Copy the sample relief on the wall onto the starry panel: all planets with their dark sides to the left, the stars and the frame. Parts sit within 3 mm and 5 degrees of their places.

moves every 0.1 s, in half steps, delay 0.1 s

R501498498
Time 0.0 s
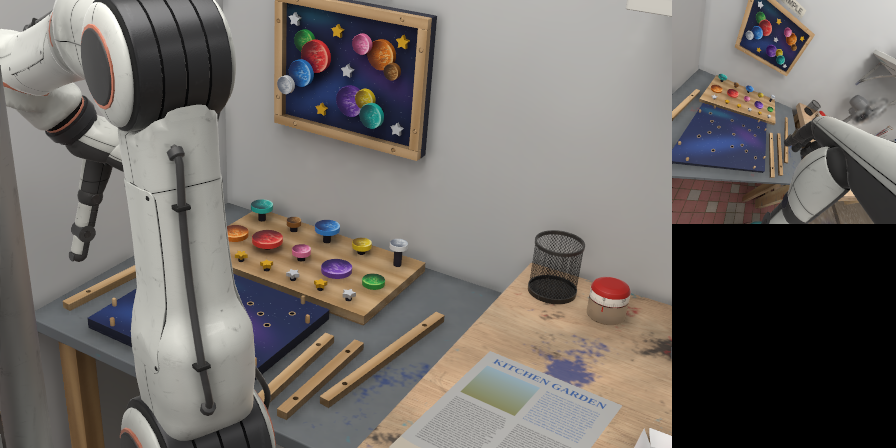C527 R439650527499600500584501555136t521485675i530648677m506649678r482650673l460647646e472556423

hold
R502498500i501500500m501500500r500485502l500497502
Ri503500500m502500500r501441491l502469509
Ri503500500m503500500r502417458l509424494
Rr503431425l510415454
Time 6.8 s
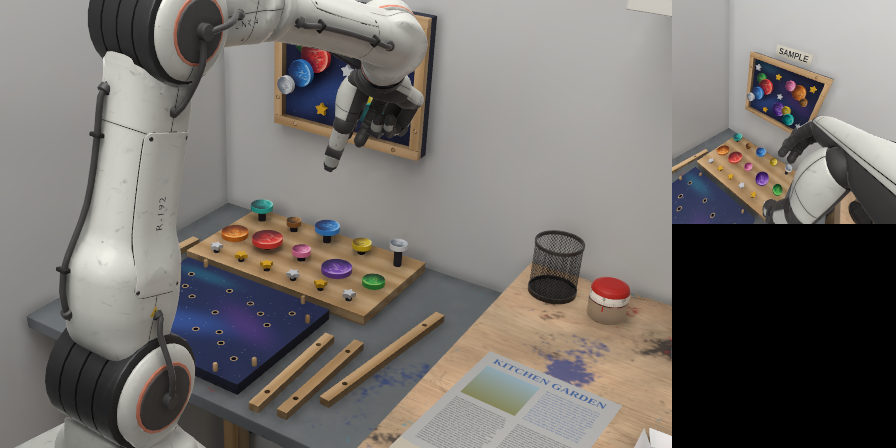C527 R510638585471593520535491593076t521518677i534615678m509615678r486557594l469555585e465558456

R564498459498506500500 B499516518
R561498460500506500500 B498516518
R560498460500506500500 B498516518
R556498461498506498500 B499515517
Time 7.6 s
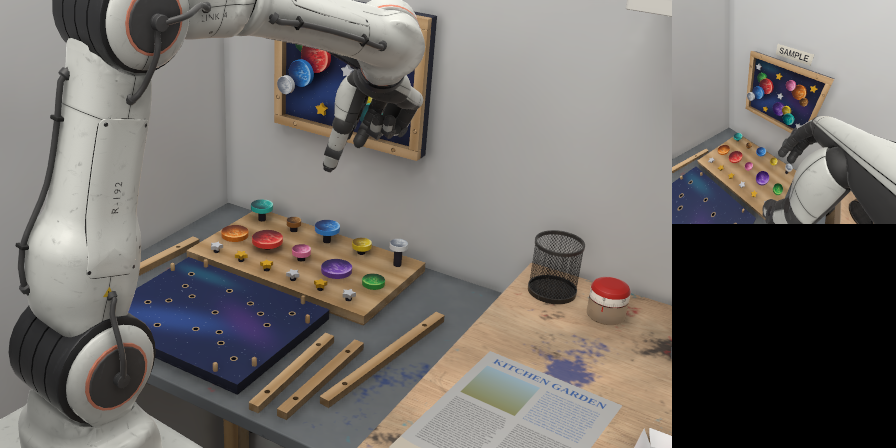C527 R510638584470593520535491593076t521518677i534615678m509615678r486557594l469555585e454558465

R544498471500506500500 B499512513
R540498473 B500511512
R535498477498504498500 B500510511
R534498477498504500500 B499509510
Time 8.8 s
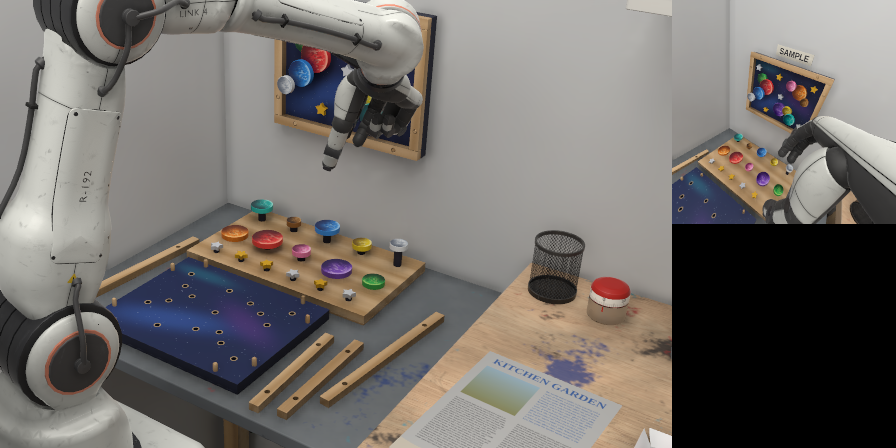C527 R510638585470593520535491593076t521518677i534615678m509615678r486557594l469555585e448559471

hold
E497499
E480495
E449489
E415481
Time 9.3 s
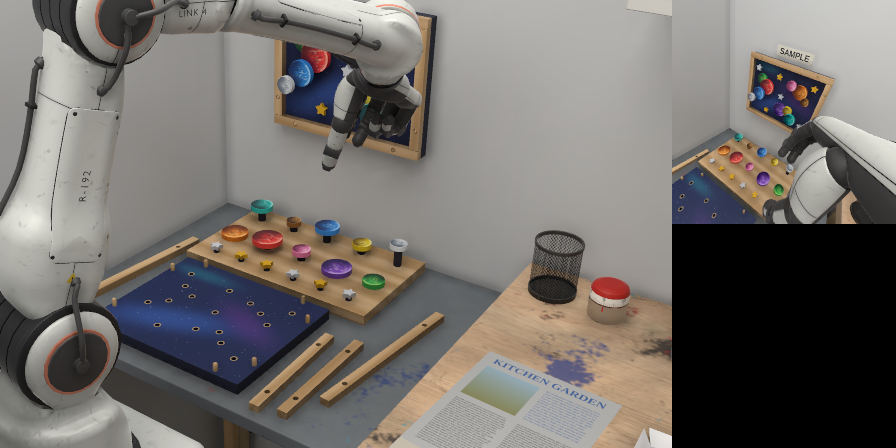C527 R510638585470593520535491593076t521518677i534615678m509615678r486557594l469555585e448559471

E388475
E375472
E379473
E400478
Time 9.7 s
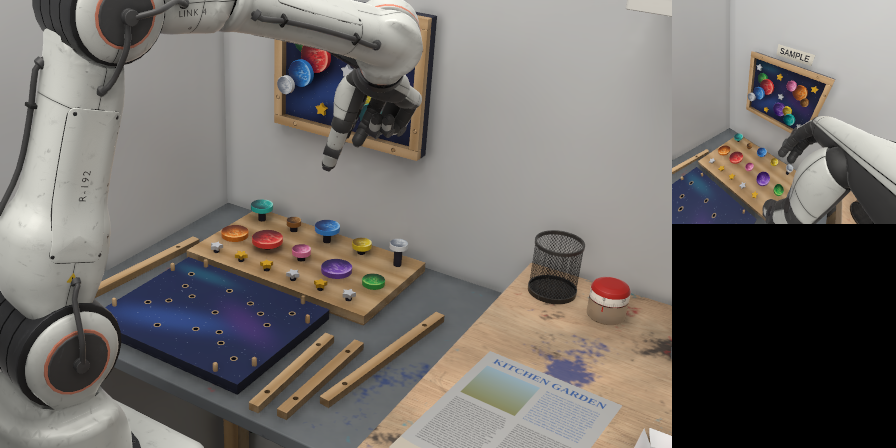C527 R510638585470593520535491593076t521518677i534615678m509615678r486557594l469555585e448559471

E435486
hold
hold
hold
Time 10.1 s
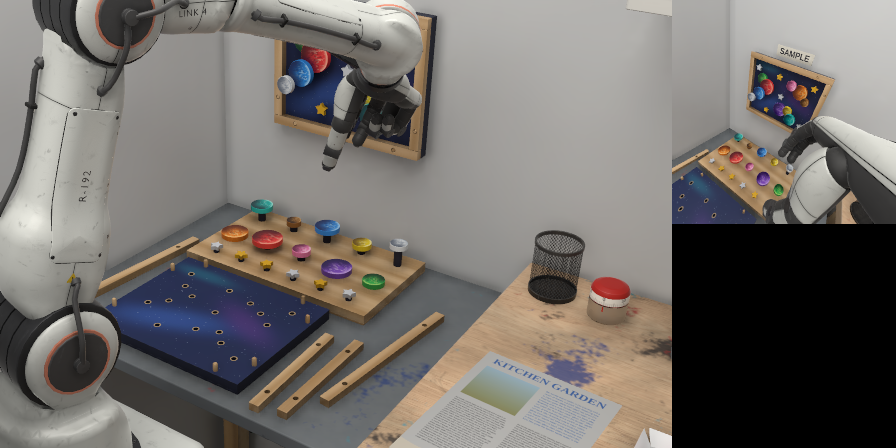C527 R510638585470593520535491593076t521518677i534615678m509615678r486557594l469555585e448559471

hold
hold
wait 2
R500502497
R500512497e500514500
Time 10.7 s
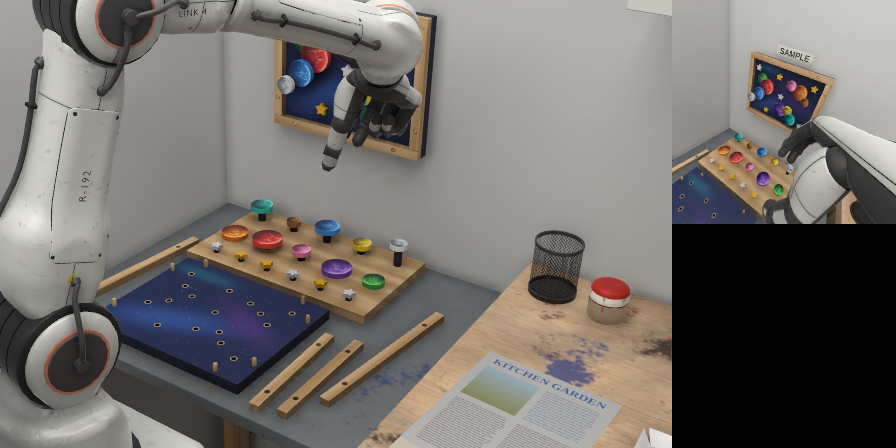C527 R510638585470593520535491593076t521518677i534615678m509615678r486557594l469555585e448559471

R499524498e500528500
R499534498e500538500
R499542498e500540500
R499552498e501542502
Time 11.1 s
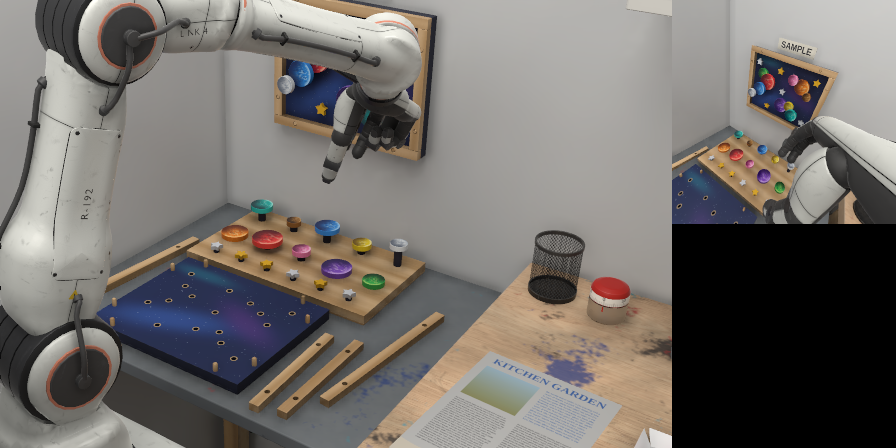C527 R510646585470593520535491593076t521518677i534615678m509615678r486557594l469555585e448566471

R499548498e501542502
R499540498e500542500
R499536498e499542498
R498538497e499542498
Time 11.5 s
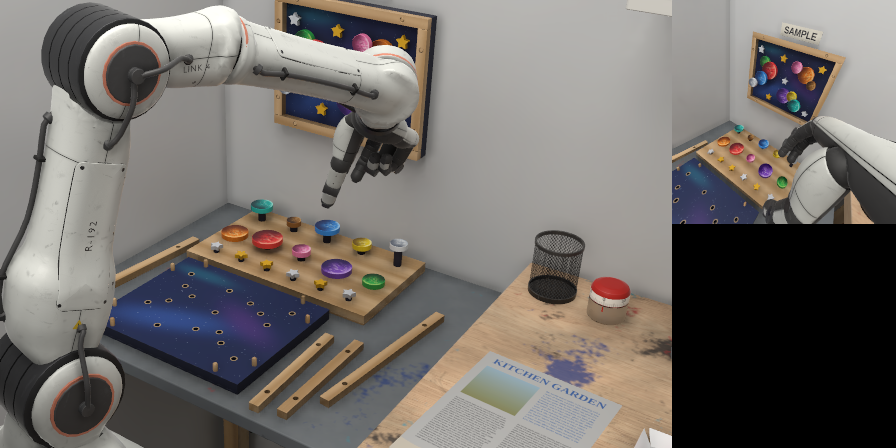C527 R510655585470593520535491593076t521518677i534615678m509615678r486557594l469555585e449573471

R498540497e500542500
R500542497e500542500
R500542497e501542502
R499538498e500542500
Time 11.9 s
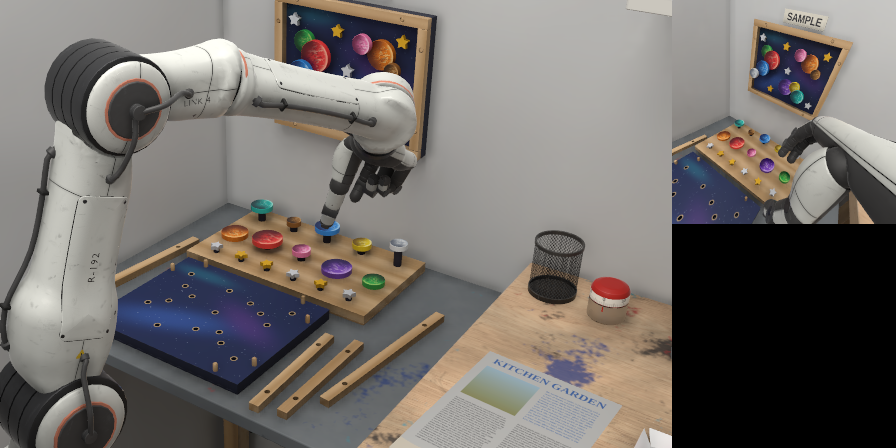C527 R510665585470593520535491593076t521518677i534615678m509615678r486557594l469555585e449584471

R499536498e500542500
R499540498e500542500
R499542498e500542500
R499540498e500542500
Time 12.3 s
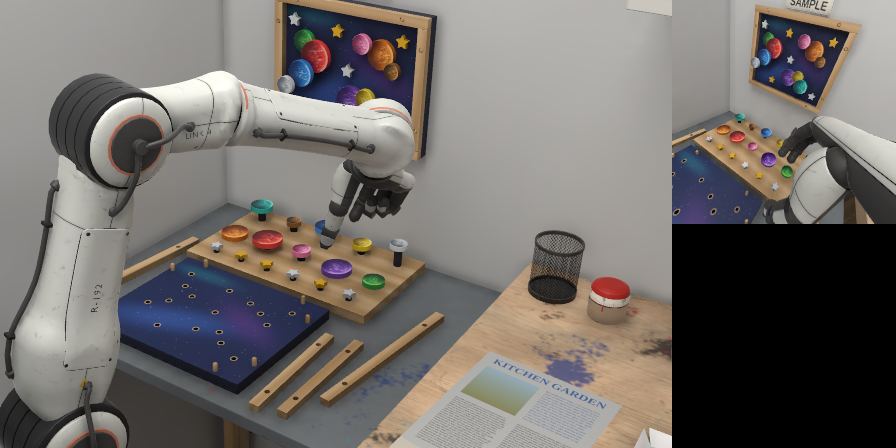C527 R510673585470593520535491593076t521518677i534615678m509615678r486557594l469555585e448591471

R499538498e500542500
R500540497e500542500
R500538497e500542500
R499530498e499542498
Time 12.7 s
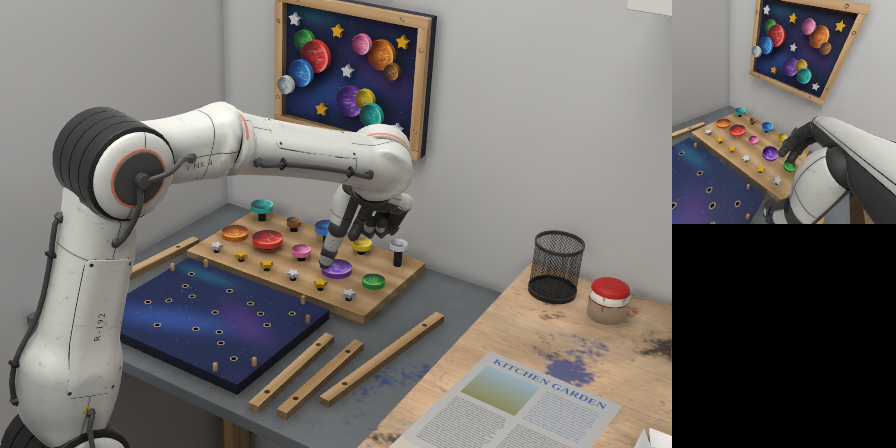C527 R510682585470593520535491593076t521518677i534615678m509615678r486557594l469555585e448600471

R499518498e499532498
R499508498e499516498
hold
hold
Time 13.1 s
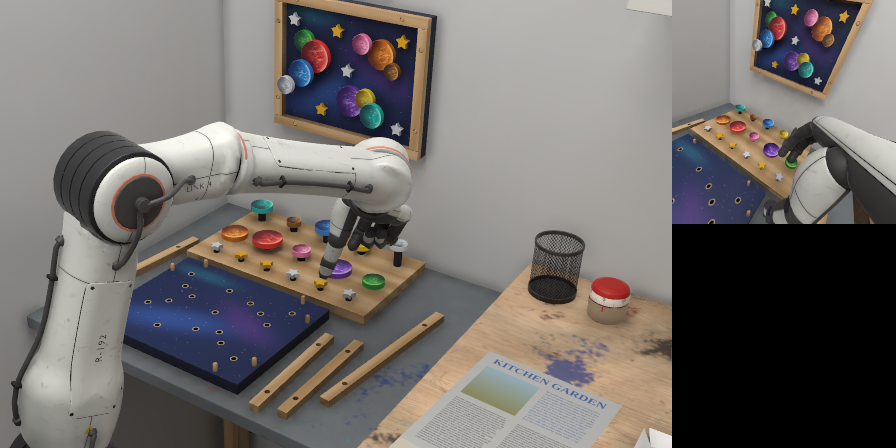C527 R510686585470593520535491593076t521518677i534615678m509615678r486557594l469555585e448607471

R498498514499504498500t500503500i500498500m500498500
R495496531498512497500t500504500m500499500
R494494546494520492500t501514499i500494500m500494499r500501498l501500498
R494494556492528489500t500502500i500499500m500499500r500501500l501500500
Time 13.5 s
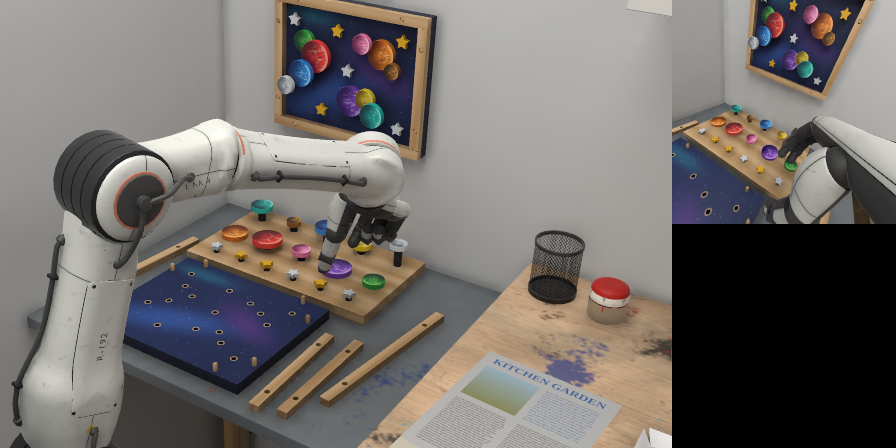C527 R509686591474595520542493590068t522523677i534612678m509613678r486557593l470555584e447607472

R492494557491532487500t500510499i500494499m500494499r500500498l501500498
R492494550491532487500t499494501i500501500m500500501r500500501l500500501
R493494545492532489500t499495500
R494496546490532490500
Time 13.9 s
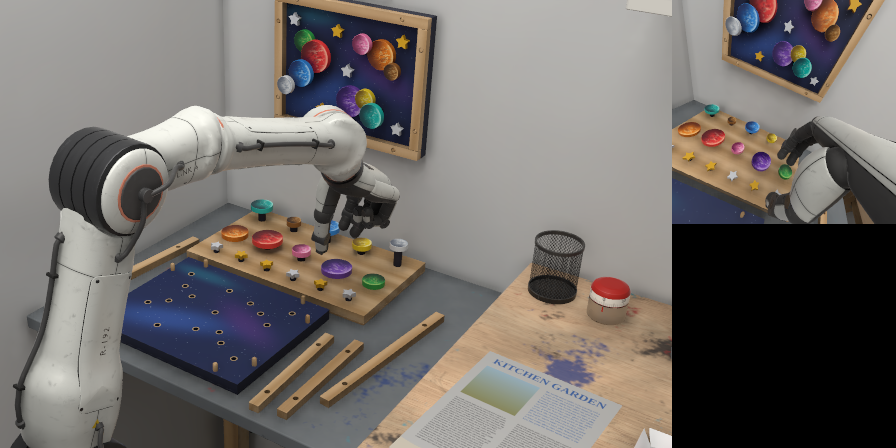C527 R508685601484597517560496580063t521526677i534610678m509610678r486557593l470555584e446607475

R494498546489532488500m500501500
R493496549487534489500
R493502549486536490500
R497512547486534490500
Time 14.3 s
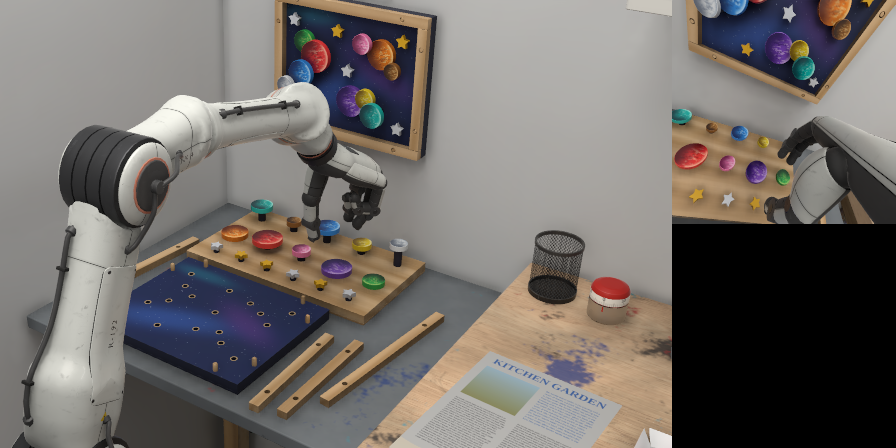C527 R507685611493599512578498563069t521521676i534612678m509611678r486557593l470556585e446610484

R496530540487532492500
R498550531488528494500
R499564523491522494500
R499566513493516497500
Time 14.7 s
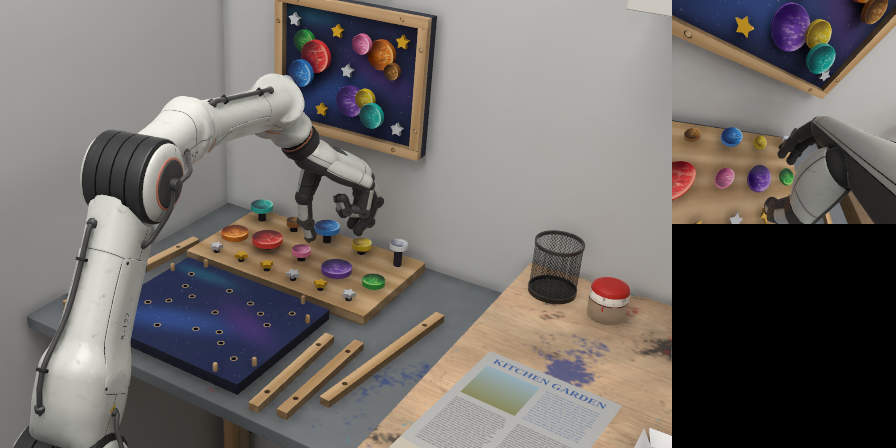C527 R507693619499600503590500544069t521521676i534612678m509611678r486557593l470556585e447617499

R499554506496510498500
R500538500
R500520497499502498500
hold
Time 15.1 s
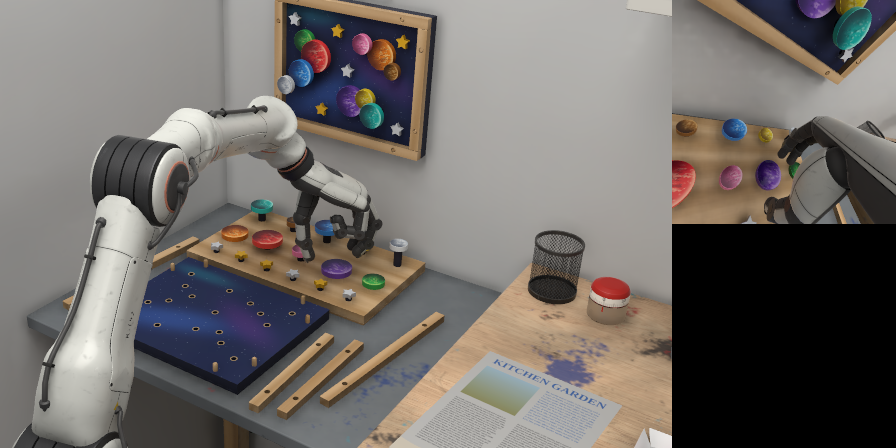C527 R507704620500600500593500538069t521521676i534612678m509611678r486557593l470556585e448621506

hold
hold
R502500499
R502504503
R503506505
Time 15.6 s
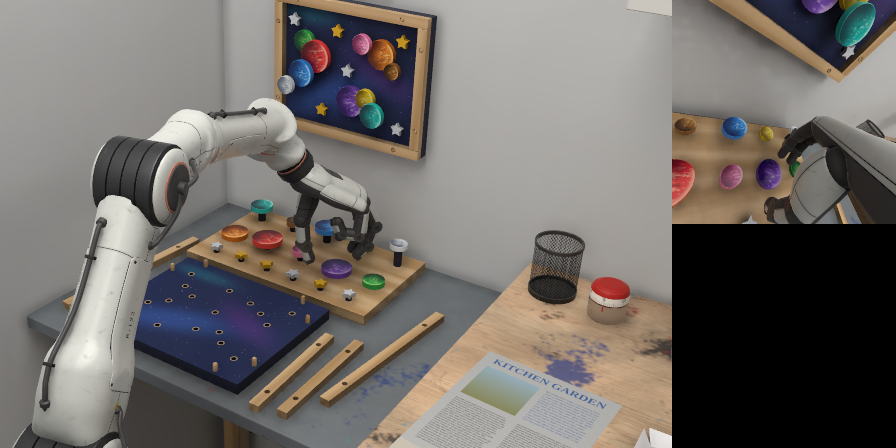C527 R507705620500600500593500538069t521521676i534612678m509611678r486557593l470556585e448621506

R505506504
R505504504
R505506507
R503506505
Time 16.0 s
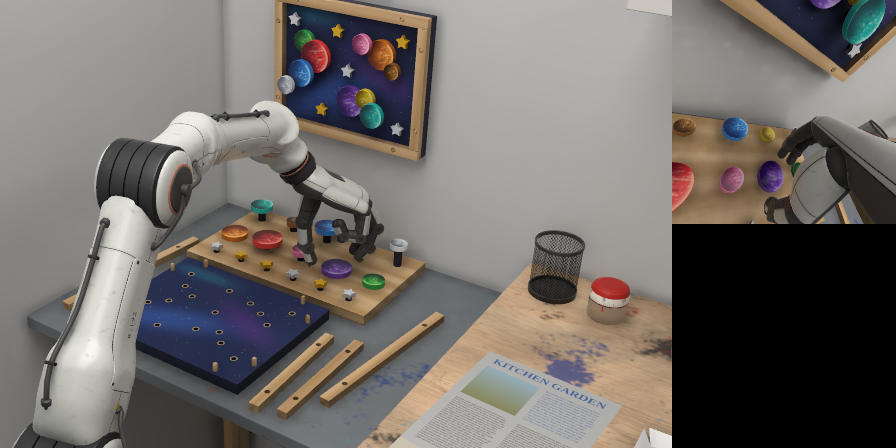C527 R508706622500600500593500538069t521521676i534612678m509611678r486557593l470556585e448623508

R505508504
R504506502
R504508502
R502508503
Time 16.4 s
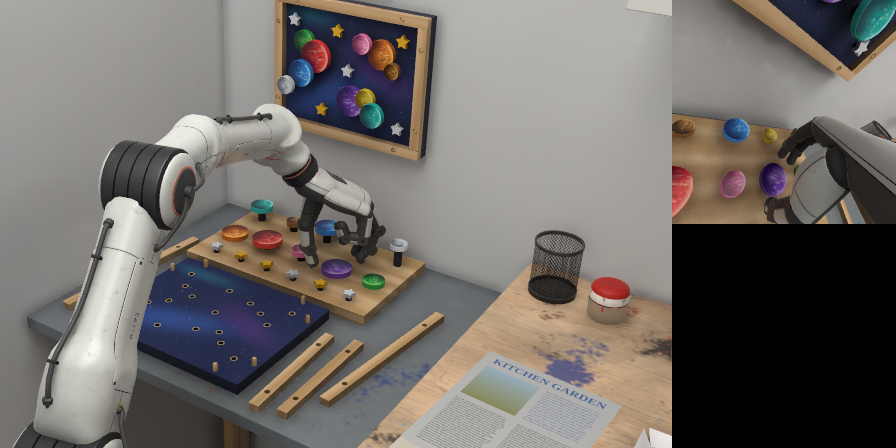C527 R509708623500600500593500538069t521521676i534612678m509611678r486557593l470556585e449624509

R501508502
R499508498
R500506497
R500506497
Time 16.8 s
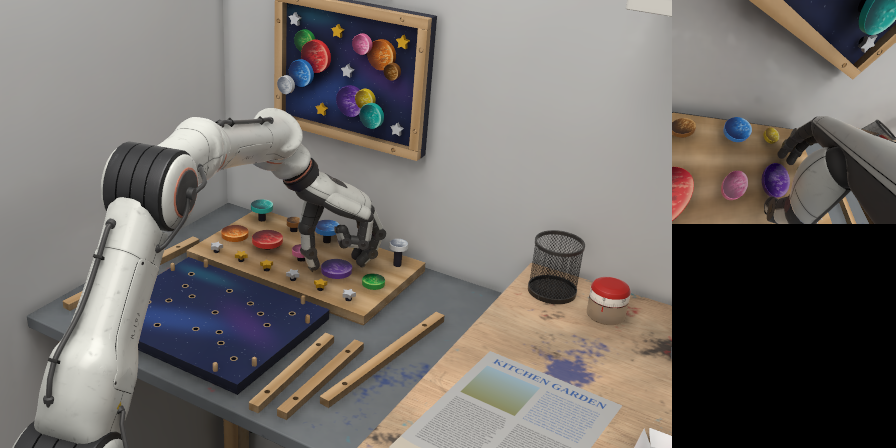C527 R509711624500600500593500538069t521521676i534612678m509611678r486557593l470556585e449625510

R500508497
R500508497
R500508497
R500506497
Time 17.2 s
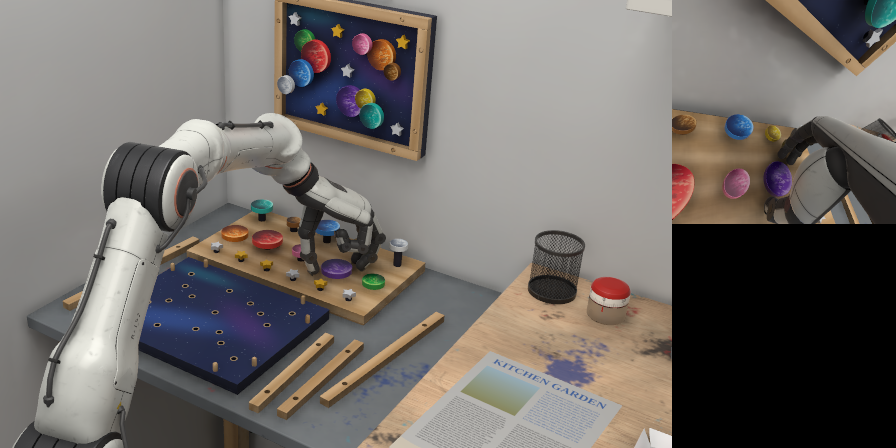C527 R509713624500600500593500538069t521521676i534612678m509611678r486557593l470556585e449625510

R500498497
Rt501500500
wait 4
R499498498
Rt500503500i500497500m500497500
Rt500505500i500495500m500495500
Ri500495500m500495500
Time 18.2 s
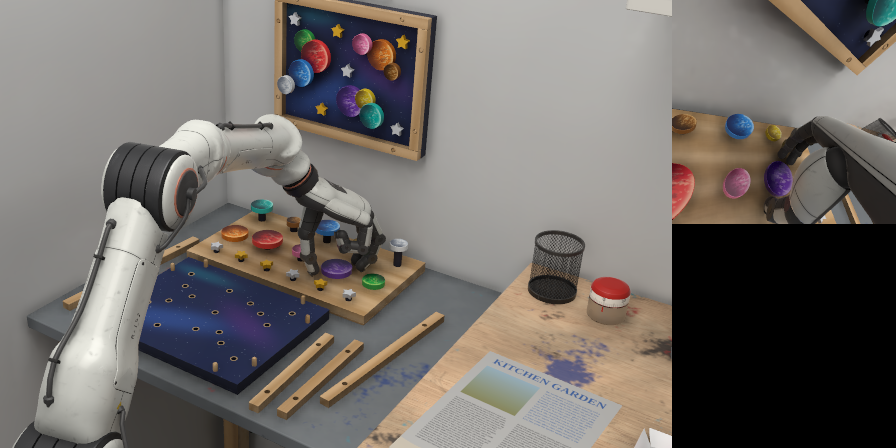C527 R509713624500600500593500538066t522523676i534610678m509610678r486557593l470556585e449625510

Rt500504500i500495500m500495500
Rt500503500i500495500m500495500
Rt500503500i500495500m500495500
Rt500503500i500495500m500495500
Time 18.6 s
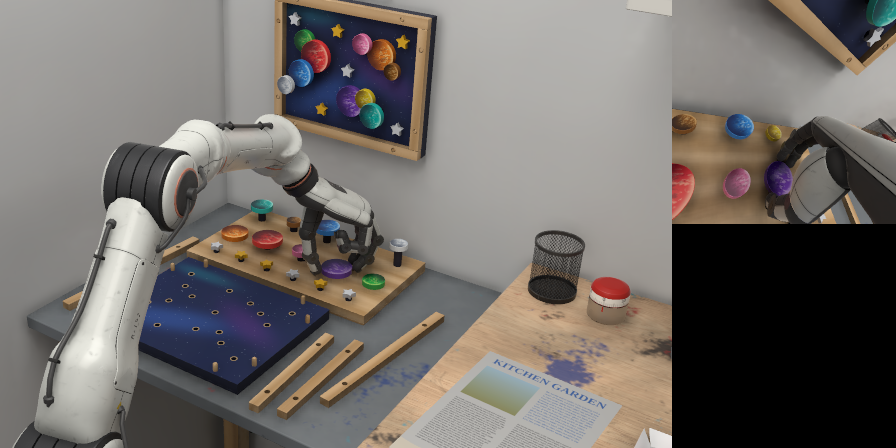C527 R509713624500600500593500538056t522527676i534605678m509604678r486557593l470556585e449625510

Rt499499500i500495500m501500500
Ri500495500m500501500
R498500497t500504499i500499499m500497499
Rt501509499i499497499m500494499r500500497l500500497
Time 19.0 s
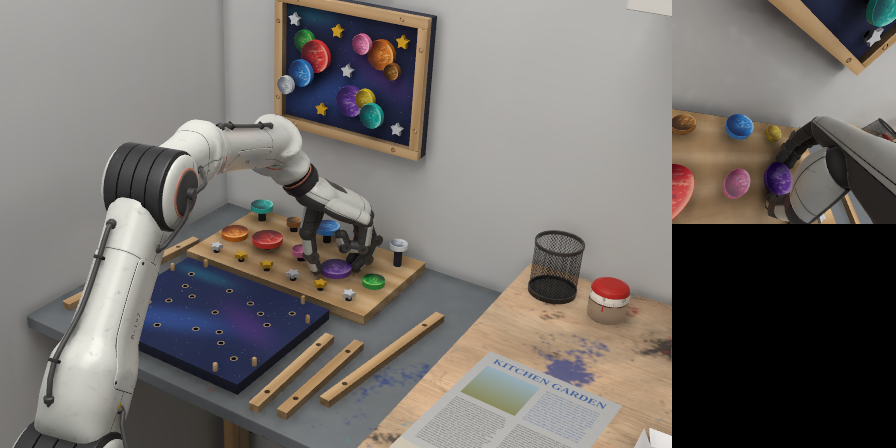C527 R509713624500600500593500538053t521527677i534601678m509603678r486557593l470556585e449625510

Rt501513498i499494498m500492498r500500496l501501496
Ri499493499r500500496
Ri499493499r500500496l501501496
Rr500500496
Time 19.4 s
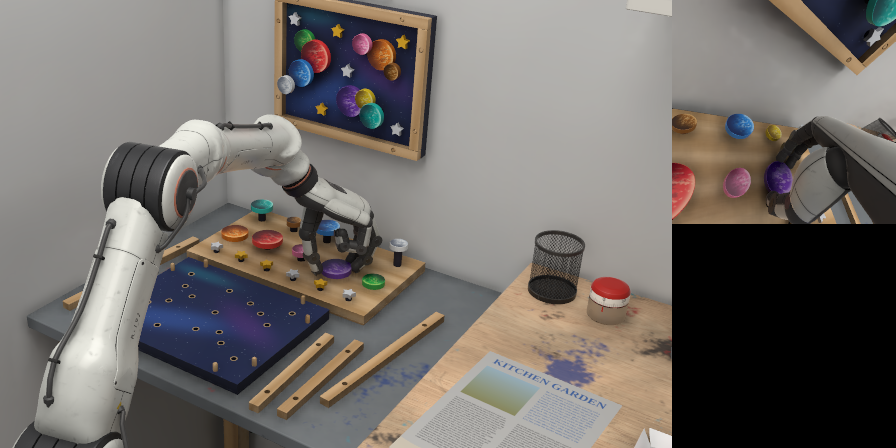C527 R509713624500600500593500538050t522530676i534601678m509602678r486557589l470556581e449625510

Rr499501496l501501497
R500498497r499501496l500501497
R500494497
R499488498r500501496l500501497
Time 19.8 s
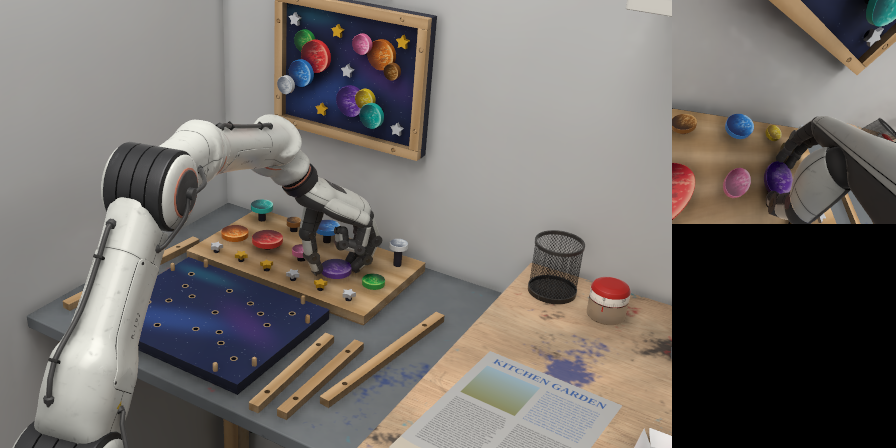C527 R509713624500600500593500538050t522530676i534601678m509601678r486558584l470558576e449625510

R499480498
R499474498t500511498r500501497l500501497
R500474497t500509499i500494499m500494499r500502498
R499478496500498500500t500505500i500496500m500496500
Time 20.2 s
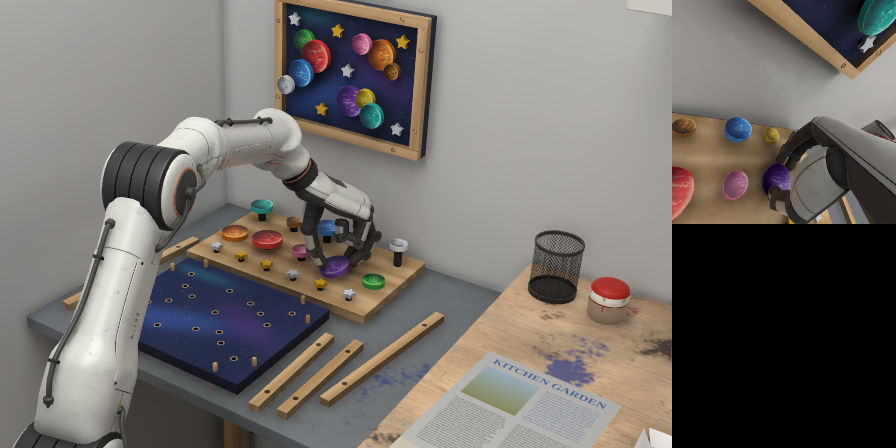C527 R509709624500600500593500538034t522540675i533595677m509595676r486559580l469559573e449624510

R489474488500492500500t500504500i500497500m500496500r499502499
R488480487t499493502i501504501m500502501r499500503l501499502
R494490492t499497502i501499501r500497514l501496512
Rt499500502m500503501
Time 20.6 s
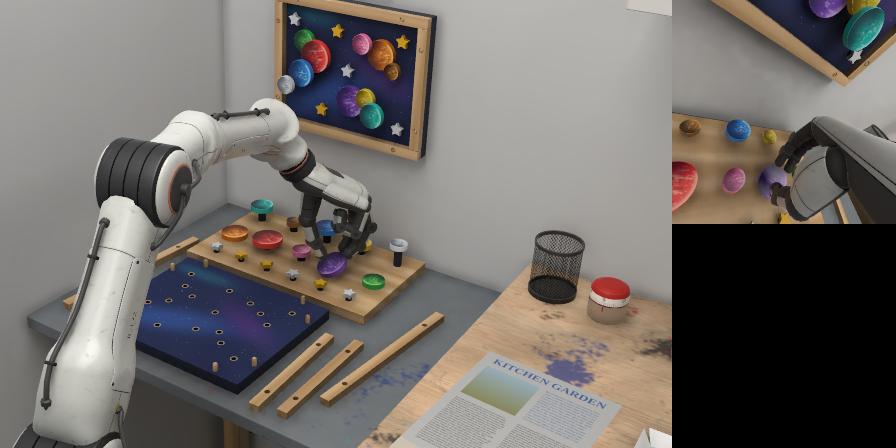C527 R507705623501600500591499541029t522542675i533593677m509593677r486560580l469559573e448622507

Ri500496500
Rt500506500i500495500
Rt500506500i500495500
Rt500506500i500495500
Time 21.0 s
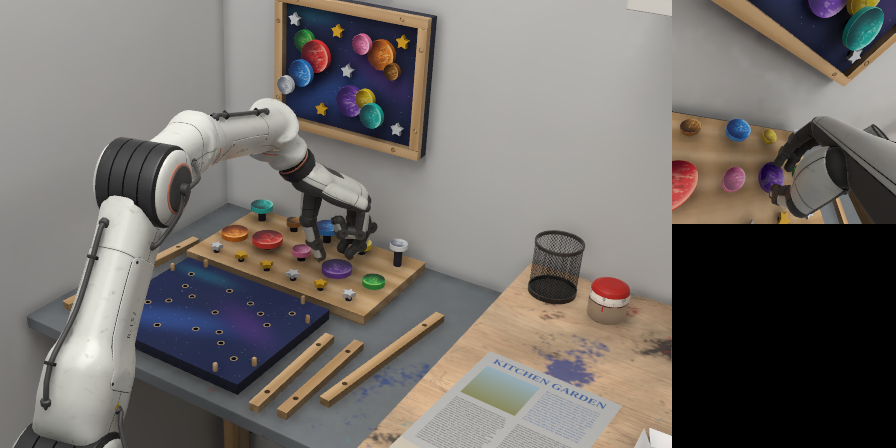C527 R507705623500600500591500541027t521544677i534589678m509595678r486557593l469555584e448622507

Rt500505500i500495500
Rt500505500i500495500
Rt500505500i500495500
Rt500505500i500495500
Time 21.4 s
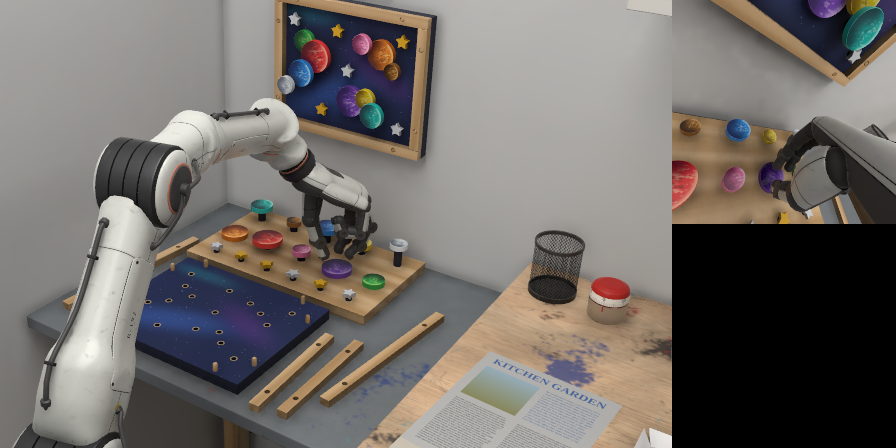C527 R507705623500600500591500541018t521550677i534583678m509595678r486557593l469555584e448622507

Rt500505500i500495500
Rt500505500i500495500
Rt500505500i500494500
Rt500503499i499498500m500498500
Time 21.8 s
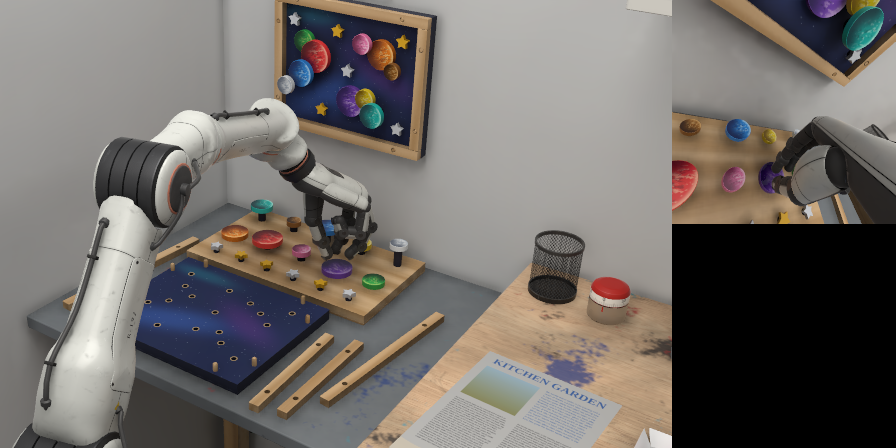C527 R507705623500600500591500541009t522556677i534577678m509595678r486557593l469555584e448622507

Rt500507497i499496498m500494499r500500497l501501498
R498498494t500489500i501514501m500491500r500500501l501500500
R497496490500504500500t500482500i501514501m500498500r500500501
R498494487t500477501i499517500m500507500
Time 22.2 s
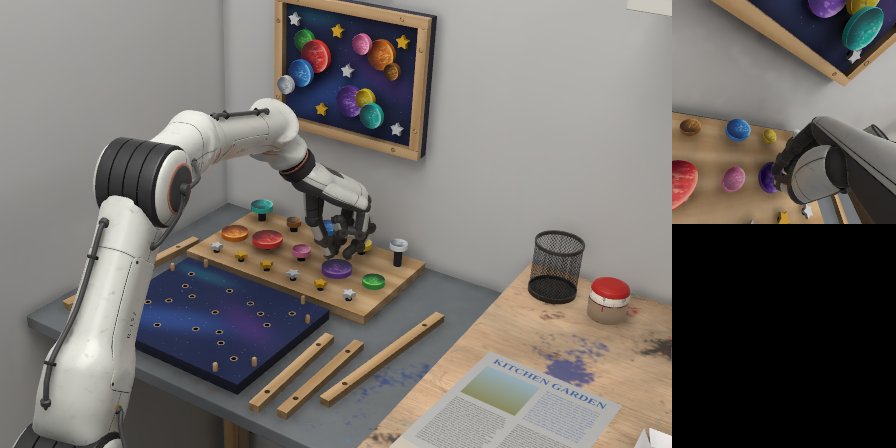C527 R507705622500600500591500541003t521559676i534577678m509590677r486557592l470556583e448622507

R497494485500504500500t500480500i499518499m500514500
R496496488500504500500t500482500i500520499m500517500
R498498494t500487500i500515500m500513500
hold
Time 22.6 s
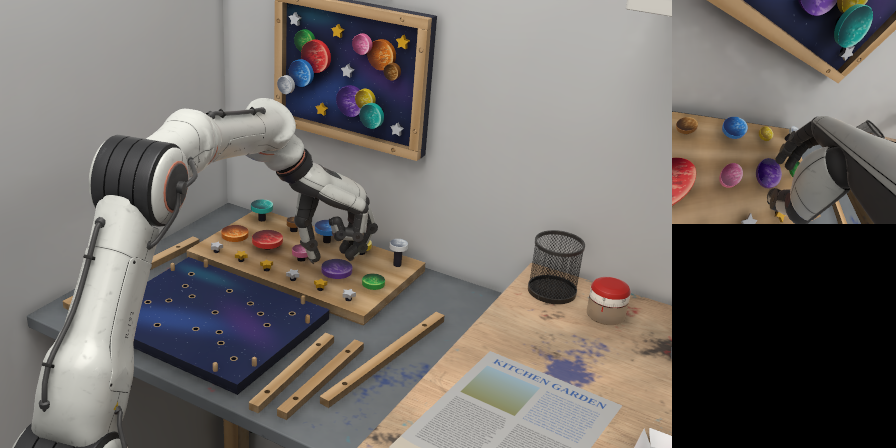C527 R506704620501600500592499538049t521531676i534602678m509602678r486557594l470555584e447621505

hold
hold
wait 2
R505504504
R508510511
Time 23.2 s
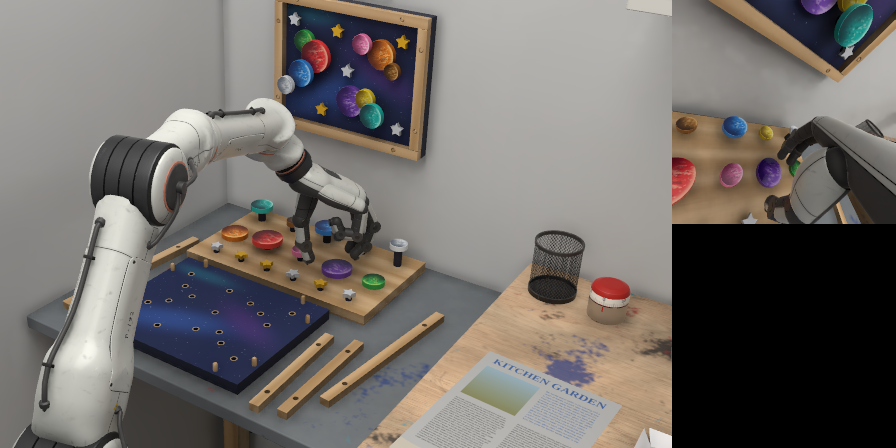C527 R506704620500600500593500538064t521524677i533609678m509609677r486557594l470555584e447621505

R512518516
R513522518501500502500
R510524510
R504522502t500504500i500497500m500498500
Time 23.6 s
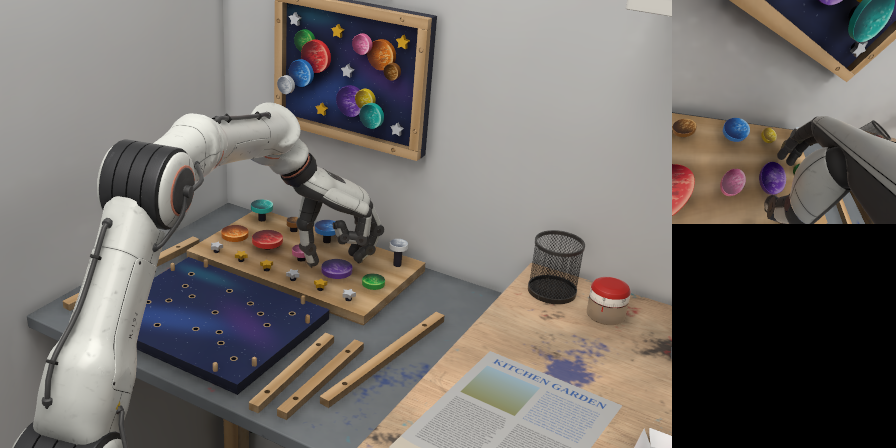C527 R508708623500600500593500538064t521524677i533609678m509609677r486557594l470555584e449624509

R499518498t500505500i500495500m500496500
R499512498m500496500
Ri500499500m500500501
R500500497t500506499i500498500m500498500r500500498l500501498
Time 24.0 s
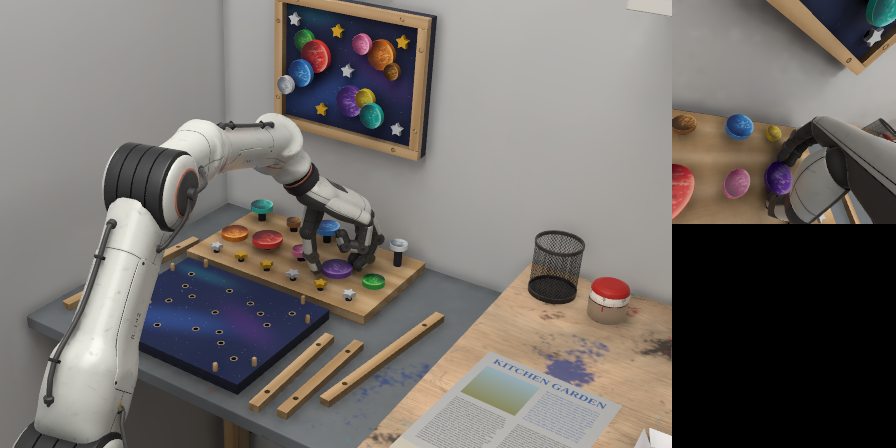C527 R509713624500600500593500538055t521528677i533604678m509606677r486557594l470555584e449625510

Rt501510498i500496499m500496499r500500496l500500496
Rt500509499r500500496l501501496
Rt500510499i500495499m500496499r500500496l501501496
Rr500500496l501501496
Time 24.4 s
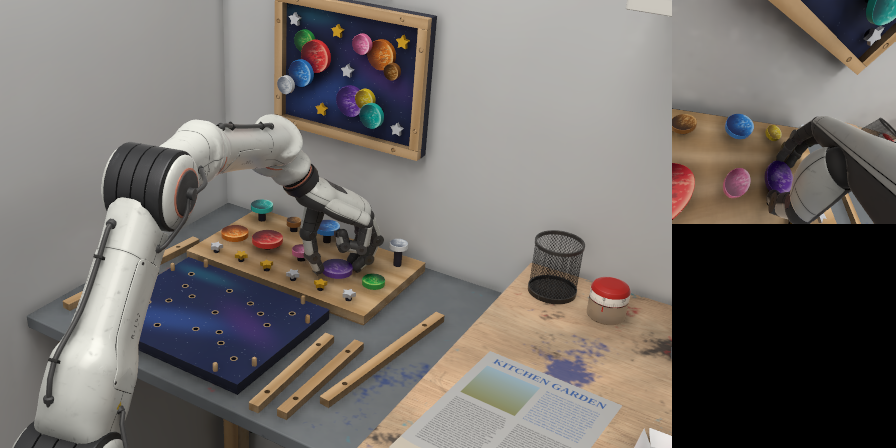C527 R509713624500600500593500538051t522532676i534603678m509604677r486557590l470556581e449625510

Rt501511498i499494499m500495499r500501496
Rr500501496l500501497
Rt501511498r500501496l500501497
hold
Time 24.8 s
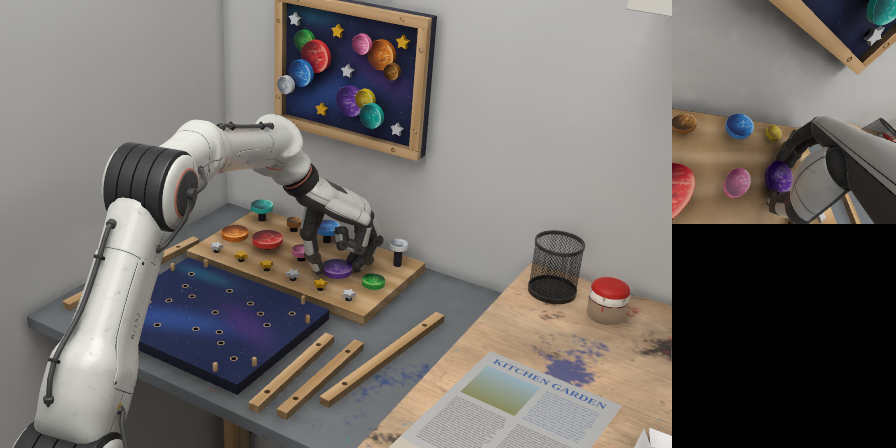C527 R509713624500600500593500538050t521532676i533603677m509604677r486558585l470557577e449625510

Rr499501497l500501497
hold
Rr499502498l500501498
hold
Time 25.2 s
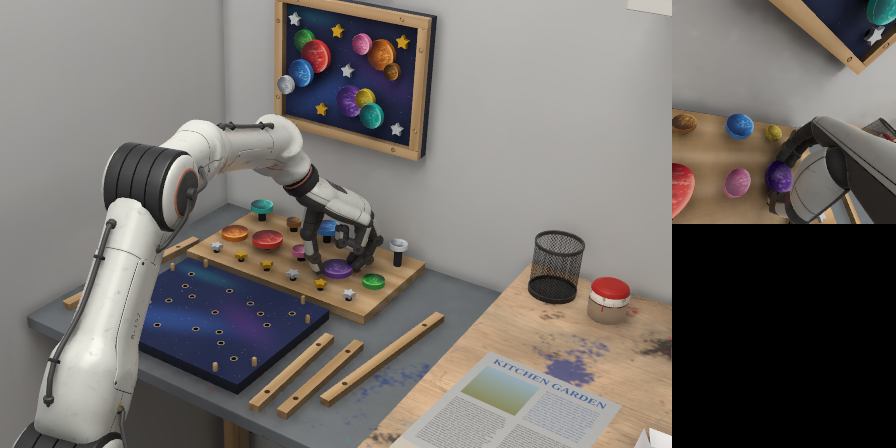C527 R509713624500600500593500538050t521532676i533603677m509603677r486559581l469559573e449625510

hold
R502496499i500494500r500502499
R502494499
R502492499
R502488499
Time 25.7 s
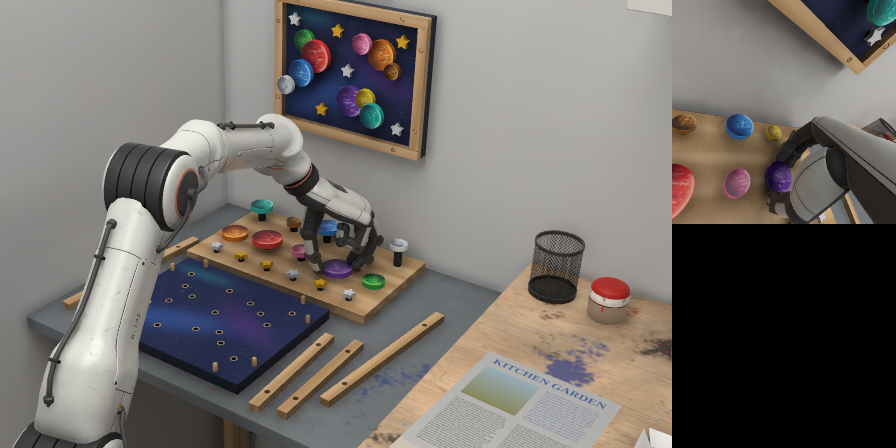C527 R509713624500600500593500538050t521532676i534602678m509603677r486561580l469559572e450625511

R502484499
R500484497
R500486497
R502486499
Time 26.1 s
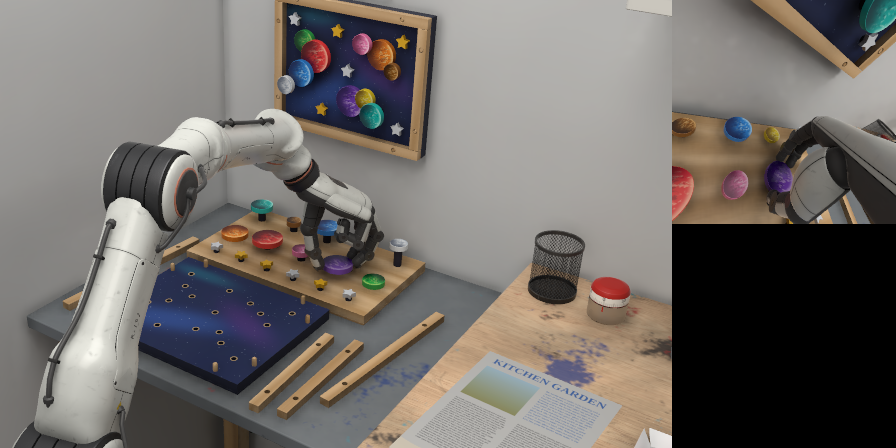C527 R509710624500600500593500538050t521532676i534602678m509603677r486562580l469559572e449625510

R502484499
R500484497
hold
hold
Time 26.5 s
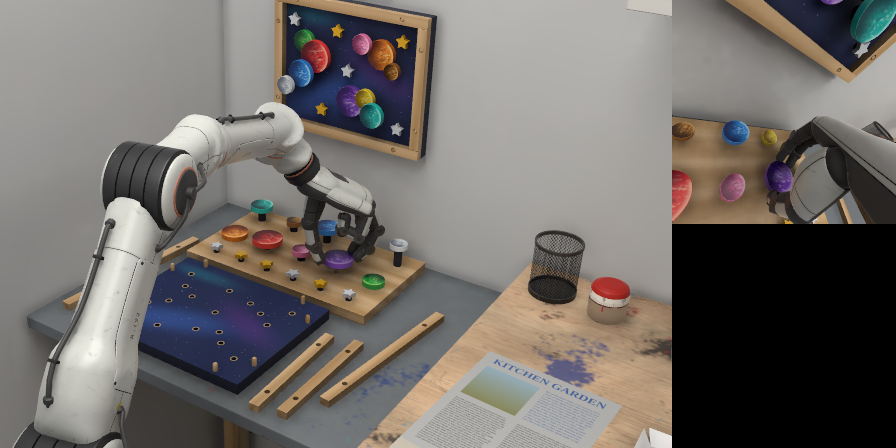C527 R509707624500600500593500538050t521532676i534602678m509603677r486562580l469559572e449624510

hold
hold
R500494497
R498488497
R490478490500492500500
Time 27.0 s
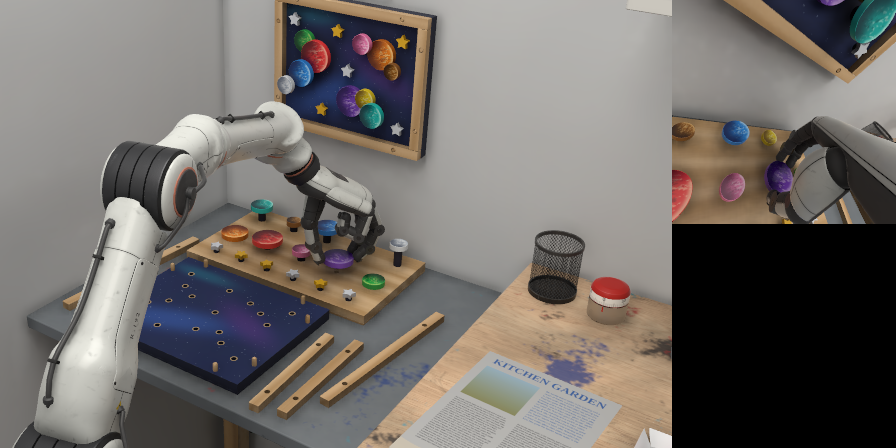C527 R509707624500600500593500538050t521532676i534602678m509603677r486562580l469559572e449624510

R477472477500482500500
R454474457500474500500
R433480437500470500500
R422488428500470500500
